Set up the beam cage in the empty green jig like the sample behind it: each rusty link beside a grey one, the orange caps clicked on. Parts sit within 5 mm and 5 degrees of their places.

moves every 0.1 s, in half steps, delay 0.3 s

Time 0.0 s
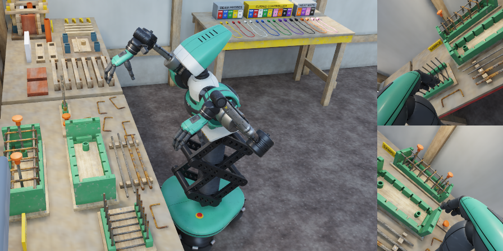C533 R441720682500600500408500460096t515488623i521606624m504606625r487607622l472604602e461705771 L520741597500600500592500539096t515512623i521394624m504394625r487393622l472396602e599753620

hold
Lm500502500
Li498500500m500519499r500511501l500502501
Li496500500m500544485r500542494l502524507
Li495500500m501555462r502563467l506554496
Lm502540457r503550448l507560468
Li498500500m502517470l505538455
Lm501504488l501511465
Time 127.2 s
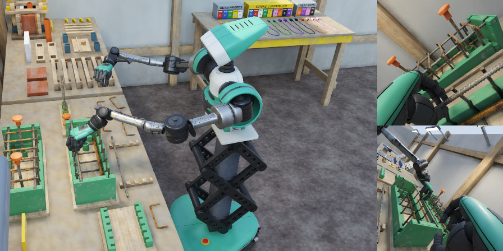C533 R411756726488582444484443420009t518530606i518564608m506543574r490540566l479539560e497748788 L397781628481598490592521534005t515463624i524444625m506443625r490460561l480464557e508733608

hold
hold
L500498500t501489496i499505498m500504498l500501500
Lt500496499i500502499m500502499l500501500
Lt500501500i500499500m500499500l500499500
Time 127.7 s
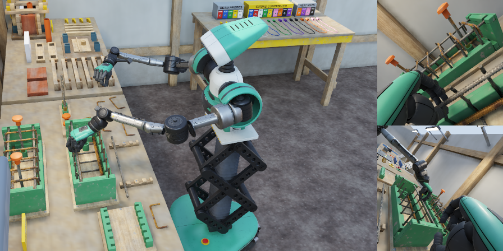C533 R411756726489582444484443420009t518530606i518564608m506543574r490540566l479539560e497748788 L397782628481598490592521534005t515463624i524444625m507443625r490460561l480464557e508734608

Lt500501500i500499500m500499500l500499500
Lt500502500i500498500m500498500
Lt500502500i500497500m500498500l501500500
Lt500505500i500494500m500494500r500500501l501500501
Lt500510500i500489500m500489500r500500502l500499501
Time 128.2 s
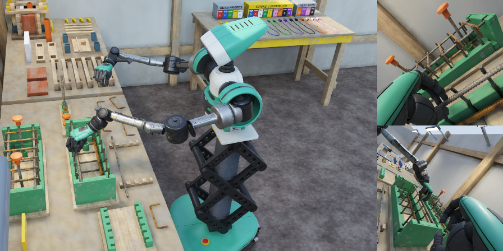C533 R411756726488582444484443420009t518530606i518564608m506543574r490540566l479539560e497748788 L397782628481598490592521534009t515466624i524442625m507441625r490460561l479463557e508734608

Lt500515500i499485500m500485500l500498502
Lt500514500i499486500m500487500r500500502
Lr500500502
Lr500500502l500499501
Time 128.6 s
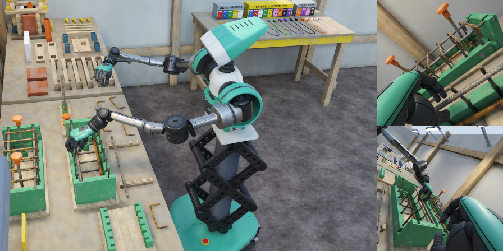C533 R411756726488582444484443420009t518530606i518564608m506543574r490540566l479539560e497748788 L397782628481598490592521534025t515473624i524433625m507433625r490460563l479463558e508734608

Lr500500502
hold
hold
hold
L502494499
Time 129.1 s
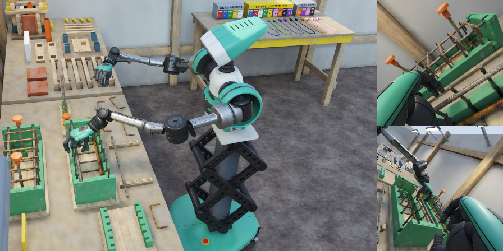C533 R411756726488582444484443420009t518530606i518564608m506543574r490540566l479539560e497748788 L397782628481598490592521534048t515485624i524422625m507422625r490460566l479461560e508734608

L500474500
L503452501
L517446507e505474477
L537454511499500503500e514478460
L566474520499500504500e528492440
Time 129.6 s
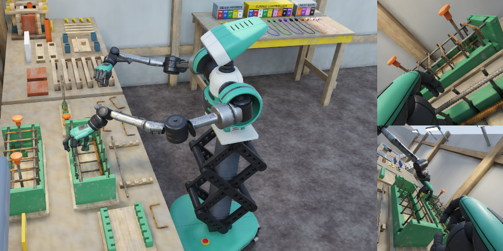C533 R411756726489582444484443420009t518530606i518564608m506543574r490540566l479539560e497748788 L397779628481598490592521534048t515485624i524422625m507422625r490460566l479461560e508734608

L592494528499502504500e538506432
L606504532500504506500e543512433
L609504535500504506500e542510442
L611506535500502506500e539512453
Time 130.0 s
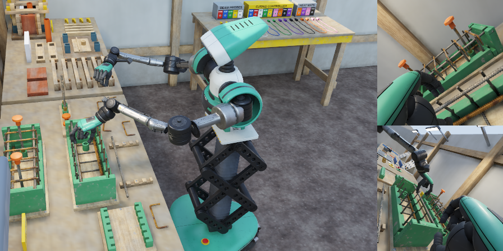C533 R411756726489582444484443420009t518530606i518564608m506543574r490540566l479539560e497748788 L410771633478597490591524533048t515485624i524422625m507422625r490460566l479461560e513730596

L609512535499502504500e536514463
L599532532501502504500e531520473
L585556528501502502500e525530481
L562572521e516534492
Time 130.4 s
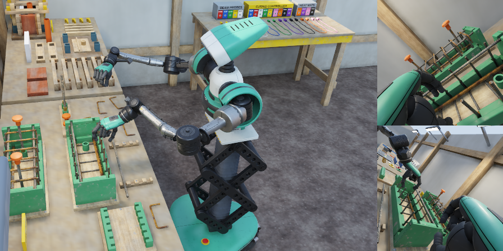C533 R411756726488582444484443420009t518530606i518564608m506543574r490540566l479539560e497748788 L429772639472596490590530531048t515485624i524422625m507422625r490460566l479461560e520732587

L542574513e511532501
L526558508
L516538505
L508520504
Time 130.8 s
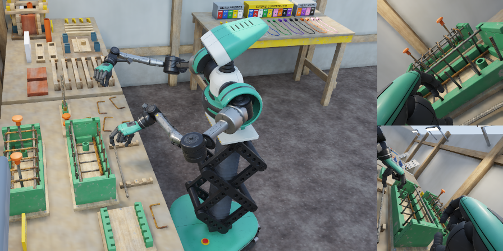C533 R412756726489582444484443420009t518530606i518564608m506543574r490540566l479539560e497748788 L445784644470595490590531530048t515485624i524422625m507422625r490460566l479461560e525738583

hold
L500500500
hold
hold
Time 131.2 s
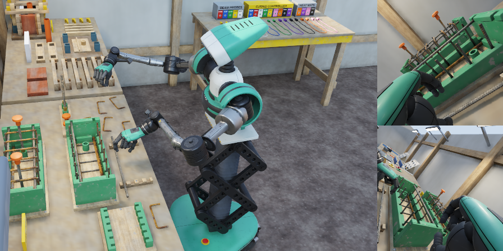C533 R412756726488582444484443420009t518530606i518564608m506543574r490540566l479539560e497748788 L448791645471595490590531530048t515485624i524422625m507422625r490460566l479461560e527742584

hold
L496516495t500494500i500505500m500505500
L491534491501500502500
L487552485m500505500
L484560484503500501500t500496500i500504500m500505500e505518503
L487556485503500501500t500496500i500504500m500505500e504514505
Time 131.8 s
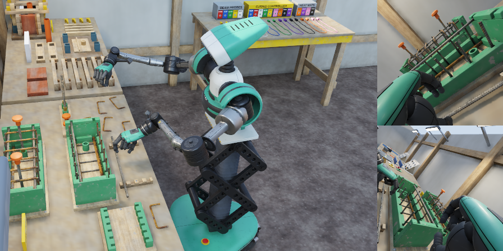C533 R412756726488582444484443420009t518530606i518564608m506543574r490540566l479539560e497748788 L447793645471595490590531530042t515482625i524424625m507425625r490460566l479461560e527742584

L488544489t500496500i500504500m500505500
L492532494501500502500t500495500i500504500m500505500
L495524497t500495500i500504500m500505500
L497512499t500495500i500504500m500505500
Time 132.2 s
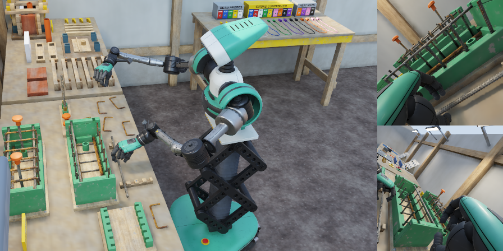C533 R411756726488582444484443420009t518530606i518564608m506543574r490540566l479539560e497748788 L443806641470595491590531531030t515476625i523430625m507432625r490460566l479461560e528747585

Lt500495500i500504500m500505500
Lt500495500i500504500m500505500
Lt500495500i500504500m500505500
Lt500495500i500504500m500505500
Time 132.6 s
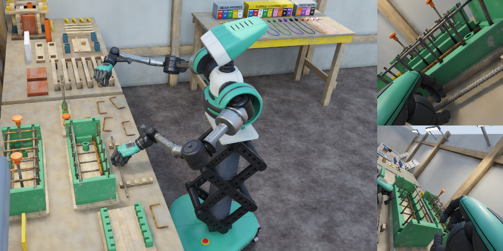C533 R411756726489582444484443420009t518530606i518564608m506543574r490540566l479539560e497748788 L443809641469595491590532531019t515470625i524435625m507438625r490460566l479461560e528748586

Lt500495500i500504500m500505500
Lt500499500i500504501m499500500
Li500504500
Li500506500
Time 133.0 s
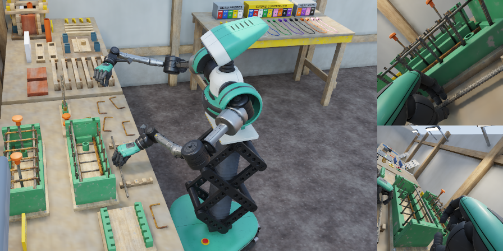C533 R411756726488582444484443420009t518530606i518564608m506543574r490540566l479539560e497748788 L443809641469595491590532531010t515466625i524439625m507443626r490460566l479461560e528748586

Li500507499m500501499
Lt500493498i499503499m500504499
L500500500t501487496i499504498m500506498r500500497l500500498
Lt501482494i498506497m500507497l501500497
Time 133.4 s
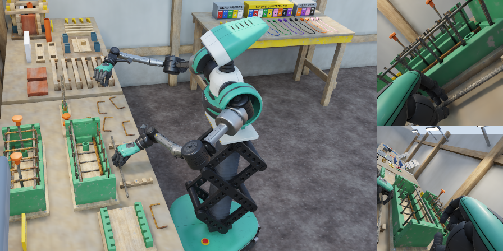C533 R411756726488582444484443420009t518530606i518564608m506543574r490540566l479539560e497748788 L443809641469595491590532531008t515466625i524444626m506442626r490460566l479461560e528748586

Lr500500497
Lr500500497l501499497
L500500500t502485495i499507497r500500497
Lm499507497r500500497l500500498
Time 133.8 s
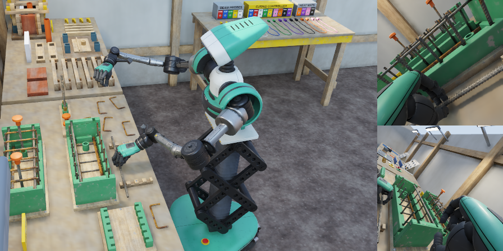C533 R411756726488582444484443420009t518530606i518564608m506543574r490540566l479539560e497748788 L443809641469595491590532531005t515464624i524444626m506444625r490460563l479461557e528748586

Lr500500497l500500498
hold
Lr500499497l500499498
Ll501501500
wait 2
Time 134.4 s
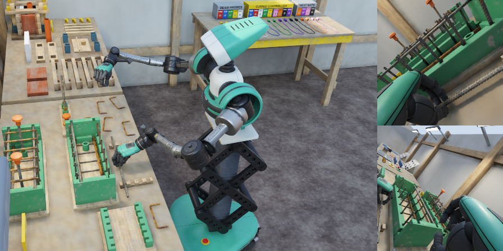C533 R411756726488582444484443420009t518530606i518564608m506543574r490540566l479539560e497748788 L442809641469595491590532531005t515464624i524444625m506444625r490460558l479460553e528748586

Ll501501501
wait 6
L500480500
L498458501
L496432501501500497500e492468488
L499418504501500491500e490460489
L497402505503500489500e489454491
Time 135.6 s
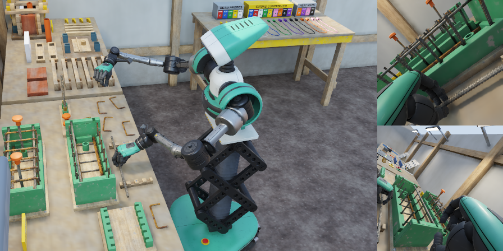C533 R411756726488582444484443420009t518530606i518564608m506543574r490540566l479539560e497748788 L443808641470595491590532531005t515464624i524444625m506444625r490459557l480462554e528748585

L496394506504500486500e487452494
L495398504503500484500e483452499
L491404503503500484500e482456504
L472422497503500484500e479462511
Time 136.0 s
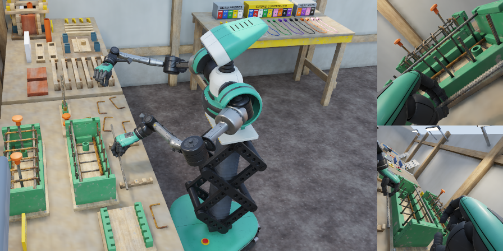C533 R411756726488582444484443420009t518530606i518564608m506543574r490540566l479539560e497748788 L442792642474596493591527531005t515464625i524444625m506444625r490459557l480462554e527741583

L452446489504500482500e475470519
L430472479506500481500e470480529
L418490475506500481500e467486539
L427508476504500486500
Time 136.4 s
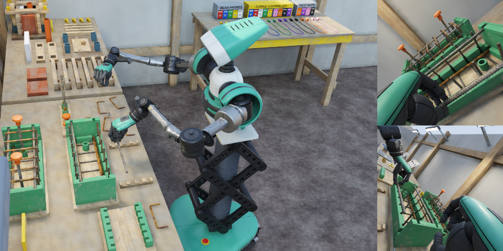C533 R412756726488582444484443420009t518530606i518564608m506543574r490540566l479539560e497748788 L439772642487599495594514532005t515464625i524444625m506444625r490459557l480462554e521730585

L443518481502500493500
L463520485
L478518491
L490510495
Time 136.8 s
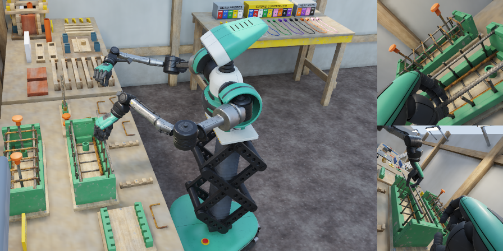C533 R411756726488582444484443420009t518530606i518564608m506543574r490540566l479539560e497748788 L425770638499600499595501532005t516464625i524444625m506444625r490459557l479462554e516728591

hold
hold
hold
L507504502497500499500
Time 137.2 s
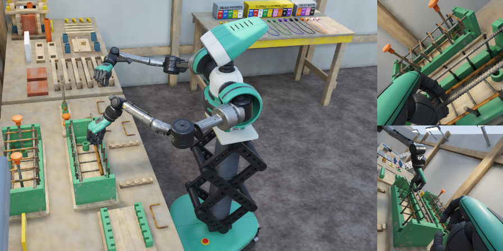C533 R411756726488582444484443420009t518530606i518564608m506543574r490540566l479539560e497748788 L420774636500600500595500532005t516464625i524444625m506444625r490459557l479462554e514730595

L510510505
L513512506496502499500
L510510505496502499500
L508512504
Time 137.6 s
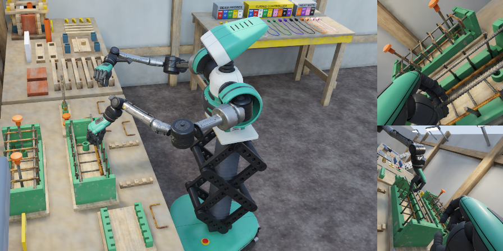C533 R411756726488582444484443420009t518530606i518564608m506543574r490540566l479539560e497748788 L420775635500600499595500532005t515464625i524444625m506444625r490459557l479462554e514730595

L505512503
L504514501
L502514499
L502512499
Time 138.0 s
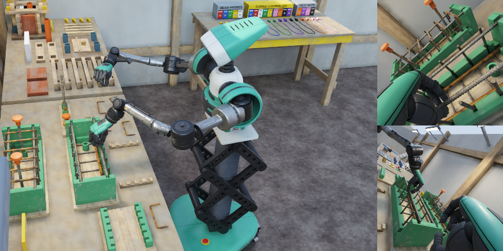C533 R411756726489582444484443420009t518530606i518564608m506543574r490540566l479539560e497748788 L422778637501600497595500531005t515464625i524444625m506444625r490459557l479462554e514731595

L500508500
hold
hold
hold
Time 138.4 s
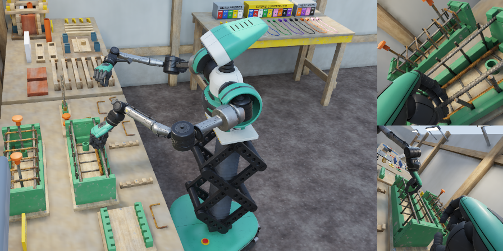C533 R411756726489582444484443420009t518530606i518564608m506543574r490540566l479539560e497748788 L422781637501600497595500531005t516464625i524444625m506444625r490459557l479462554e515733594

L503498501
Lt501488496i499505498m500505498l500500501
Lt500496499i500502499m500502499l500500501
Lt500501500i500499500m500499500l501500500
Lt500501500i500499500m500499500l501500500
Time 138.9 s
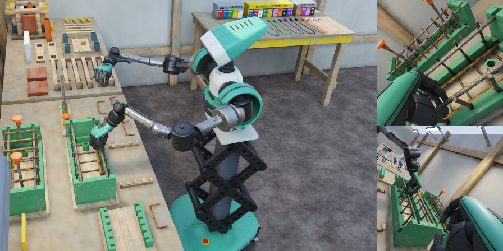C533 R411756726489582444484443420009t518530606i518564608m506543574r490540566l479539560e497748788 L422782637501600497595500531005t516464625i524444625m506444625r490459557l479462554e515733595

Lt500502500i500498500m500498500
Lt500502500i500498500m500498500
Lt500505500i500495500m500494500r500500502l500500501
Lt500510500i500489500m500489500r500502503l500500502
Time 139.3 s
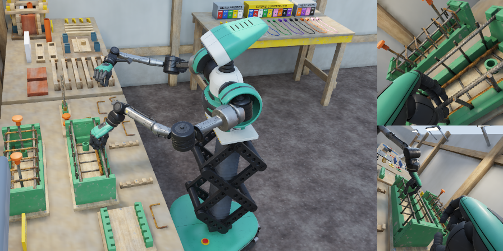C533 R411756726488582444484443420009t518530606i518564608m506543574r490540566l479539560e497748788 L422782637501600497595500531009t515466625i524442625m506442626r490459557l479462554e515733595

Lt500513500i499486500m500486500r500501505l500499504
hold
Ll500499503
L500500500i500498500r500500502
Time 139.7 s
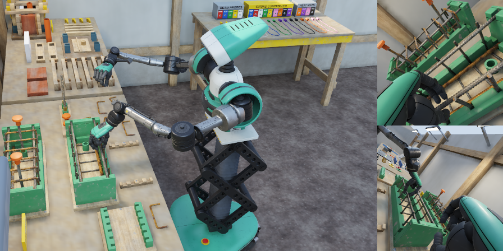C533 R411756726488582444484443420009t518530606i518564608m506543574r490540566l479539560e497748788 L422782637501600497595500531020t515471625i524437625m506436626r491460559l479462555e515733595

Lr500500502
Lr500500502l500500501
Lr500500502
hold
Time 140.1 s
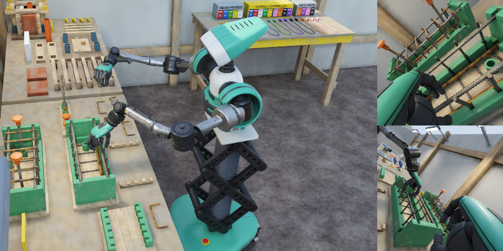C533 R411756726488582444484443420009t518530606i518564608m506543574r490540566l479539560e497748788 L422782637501600497595500531040t515481625i524426625m506426626r490460563l479461559e515733595

L500494500
L500474500
L500450500e497472497
L499426498
L503414497
L516424486
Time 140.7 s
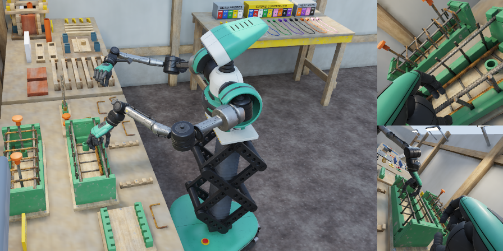C533 R411756726488582444484443420009t518530606i518564608m506543574r490540566l479539560e497748788 L422780637501600497595500531041t515481625i524426625m506426626r491460565l479461560e514732595

L532444470
L555464450502500499500
L571474436
L580478429502500499500e574490425
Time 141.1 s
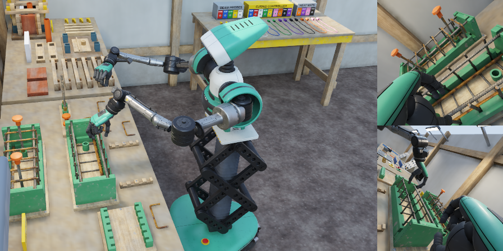C533 R411756726488582444484443420009t518530606i518564608m506543574r490540566l479539560e497748788 L424764636501600497595500531041t515481625i524426625m506426626r491460565l479461560e515725593

L581478428502500499500
L581476428
L581478428
L581478428502498499500
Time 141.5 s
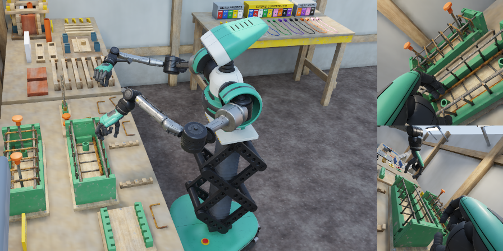C533 R411756726489582444484443420009t518530606i518564608m506543574r490540566l479539560e497748788 L439757622500600498595501531041t515481625i524426625m506426626r491460565l479461560e531723575

L580478429
L580476429
L578476430501500497500
L571480436
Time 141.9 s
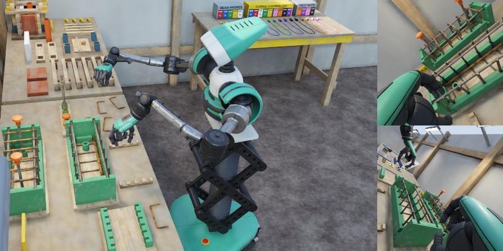C533 R411756726489582444484442420009t518530606i518564608m506543574r490540566l479539560e497748788 L454753609499600498595501532041t515481625i524426625m506426626r491460565l479461560e546722567

L560484446502500499500
L544488460502500499500
L529492473
L515496487
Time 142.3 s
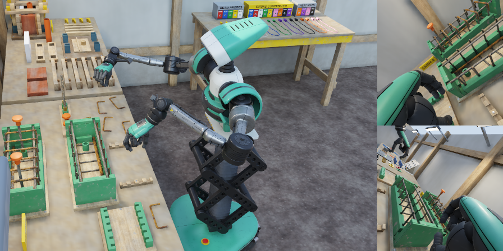C533 R412756726488582444484443420009t518530606i518564608m506543574r490540566l479539560e497748788 L472748594500600499595501532041t515481625i524426625m506426626r491460565l479461560e571720561

hold
hold
hold
B500501500
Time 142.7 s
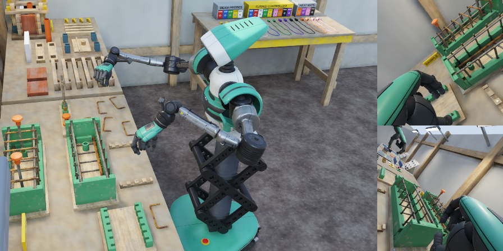C533 R412756726488582444484443420009t518530606i518564608m506543574r490540566l479539560e497748788 L478747589500600500595500532041t515481625i524426625m506426626r491460565l479461560e576719561

B502507503
B505518508
B509531514
B512544519
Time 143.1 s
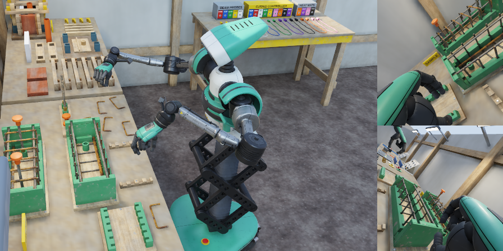C533 R412756726488582444484443420009t518530606i518564608m506543574r490540566l479539560e497748787 L478747589500600500595500532041t515481625i524426625m506426626r491460565l479461560e577719560

B514553523
B515559526
B515562527
B516562527
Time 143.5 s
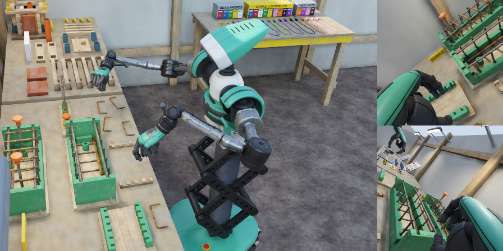C533 R410756710491582443487442420009t518530606i518564608m506543574r490540566l479539560e494748773 L481746575500600499594500535041t515481625i524426625m506426626r491460565l479461560e581719549

B515558525
B513551523
B511543519
B509531514
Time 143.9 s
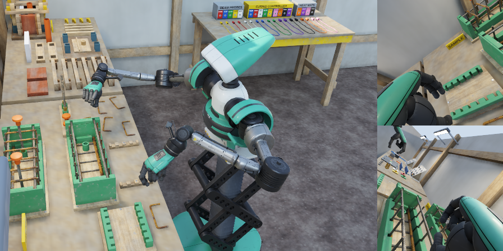C533 R410756664496582443494443418009t518530606i518564608m506543574r490540566l479539560e487748733 L493747536500600500590500543041t515481625i524426625m506426626r491460565l479461560e595719518

B505518508
hold
hold
hold
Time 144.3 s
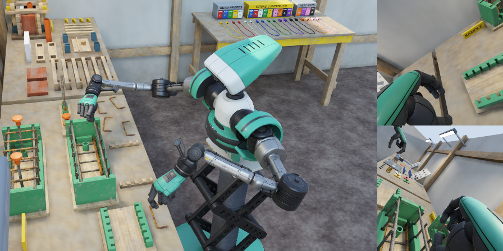C533 R412756640498582443498443418009t518530606i518564608m506543574r490540566l479539560e486748716 L500747516500600500588500547041t515481625i524426625m506426626r491460565l479461560e602719506

hold
hold
R501504516503508497500 B500500500
R501510546505518496500
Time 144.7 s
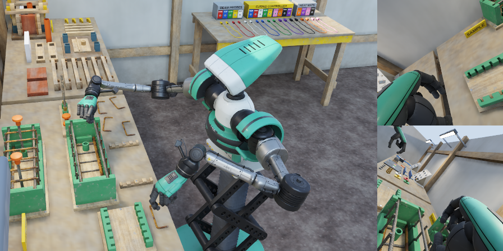C533 R412756640498582442498442418009t518530606i518564608m506543574r490540566l479539560e486748715 L501747516500600500588500548041t515481625i524426625m506426626r491460565l479461560e603719505

R502514575506528494500
R502516588508534491500
R501518592509536491500
R502518588511534490500e554442568
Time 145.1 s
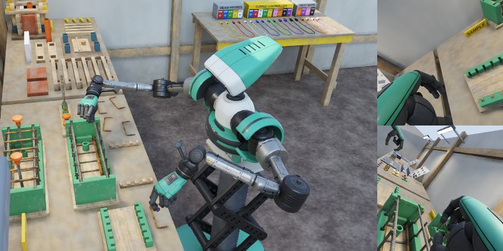C533 R411757643496583444492444417009t518530606i518564608m506543574r490540566l479539560e488748719 L501747515500600500588500548041t515481625i524426625m506426626r491460565l479461560e603719505

R502514569510528492500e540446550
R500510551507520496500e528454533
R501510540505516496500e521454525
R499508540504516494500e520444523
